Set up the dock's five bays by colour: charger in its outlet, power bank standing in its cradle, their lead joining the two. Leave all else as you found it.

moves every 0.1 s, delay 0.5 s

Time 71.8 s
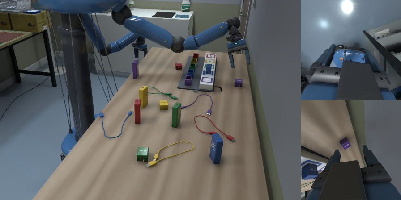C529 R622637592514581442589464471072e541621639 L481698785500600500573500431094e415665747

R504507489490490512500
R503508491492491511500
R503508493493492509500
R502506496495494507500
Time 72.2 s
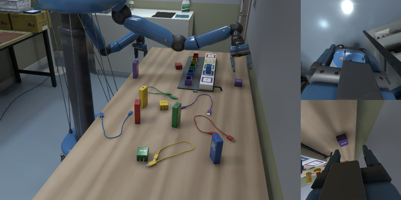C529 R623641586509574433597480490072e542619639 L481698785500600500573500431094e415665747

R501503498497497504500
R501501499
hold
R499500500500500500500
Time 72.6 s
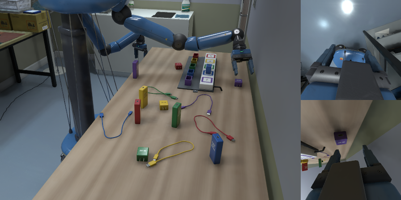C529 R625644582507566425600496506072e543618639 L481698785500600500573500431094e415665747

hold
hold
R500505499
R499511499
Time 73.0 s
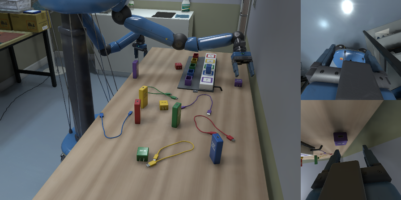C529 R625645581507564424600500509072e543617640 L481698785500600500573500431094e415665747

R499517499500499500500
R499521499
R497520501
R495523502
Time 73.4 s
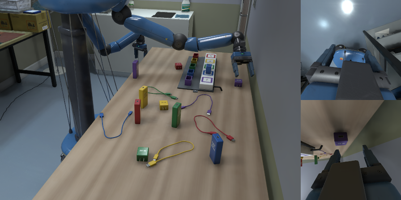C529 R625646581507564424600500509072e543618639 L481698785500600500573500431094e415665747

R495524502
R495524501503500500460
R499512498502500498460
R499498500501500498460
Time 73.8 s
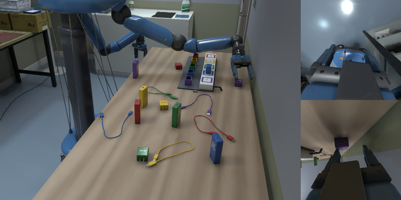C529 R624650581507563422600500510072e542619640 L481698785501600500573500431094e415665747

R498497500500500499460
R499498501500500500460
R501500500500500500490
R501501500500500500490
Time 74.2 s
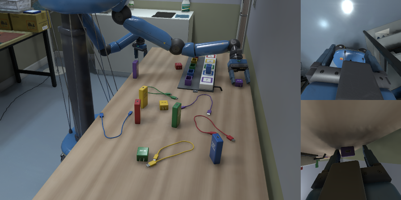C529 R622656582507564424599501510069e539625640 L482698784500600500573500431094e415665747

R500500500500500500490
hold
hold
hold
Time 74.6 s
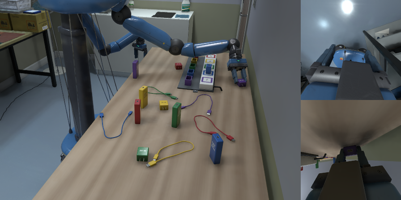C529 R622656582507564424600500510037e539626640 L481698785500600500573500431094e415665747

hold
hold
R500498500 L500499500
R500495500e500495500 L500496500e500496500
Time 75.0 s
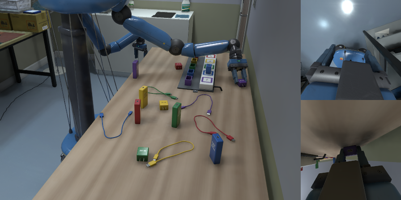C529 R622656582508564424600500510037e539626640 L481698785500600500573500431094e415665747

R499490500e500490500 L500491500e500490500
R499486500e500485500 L500486500e500485500
R499482500e500481500 L499482500e500482500
R500478500e501478500 L500478500e500480500
R500475500e501478500 L500475500e501479500
R500474500e501478500 L500474500e501479501
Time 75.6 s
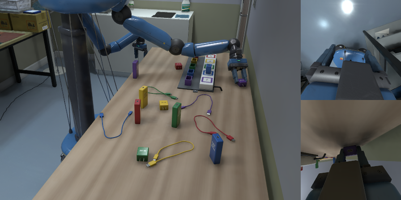C529 R622654582507564424600500510037e539624640 L481696785500600500573500431094e415663747

R499477500e500479500 L499477500e500479500
R499478500e500479500 L499479499e500479500
R500478500e500478500 L500479499e500479500
R500478500e501478500 L500479500e500479500
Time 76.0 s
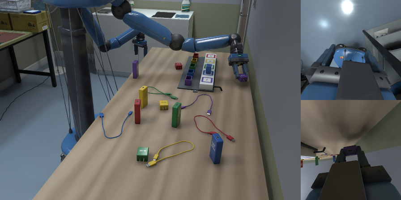C529 R622646582507564424600500510037e539615640 L481688785500600500573500431094e416654747

R500479500e500479500 L500479500e500479500
R499478500e500479500 L500478500e500479500
R499478500e500479500 L500478500e500479500
R500480500e500479500 L499480500e500479500
